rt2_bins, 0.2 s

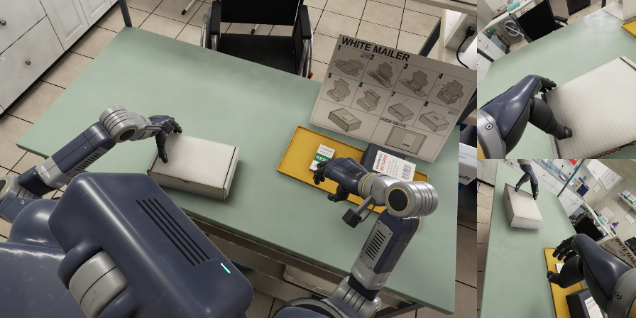R 457 -193 1028, 10 14 -98, 57 80 18, 33, tips 15 23 124, 21 71 125, 4 71 125, -12 71 122, -28 73 109. L 479 260 929, -1 -24 -97, -99 -16 5, 96, tips 16 9 123, 21 -106 124, 4 -106 126, -12 -107 121, -28 -104 102. Base. Camera 11 -109 1753, 51 17 -84, 37 -93 4

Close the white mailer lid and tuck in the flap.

0 128 124 128 137 119 114 181 128 132 128 128 126 128 128 128 128 128 127 128 128 127 128 130 133 153 128 128 128 0 128 128 128 128 128 128 128 128 128 128 128 128 128 128 128 128 128 128
